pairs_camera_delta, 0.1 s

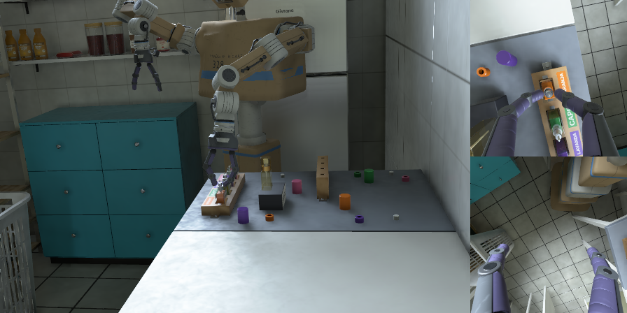R -350 -275 2083, 8 96 27, 78 11 -62, 126, tips 0 -74 146, 0 74 147. L -44 75 1561, -7 100 3, -94 -8 34, 17, tips 0 18 146, 0 -16 146. Base. Camera 581, -7 -96 -27

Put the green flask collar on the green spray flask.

R: position x=+0 y=+0 z=+0 thumb thumb_x=+0 thumb_y=+0 thumb_z=+0 index index_x=+0 index_y=+0 index_z=+0 | L: position x=+0 y=+0 z=+0 grip=+4 thumb thumb_x=+0 thumb_y=+1 thumb_z=+0 index index_x=+0 index_y=-2 index_z=+0
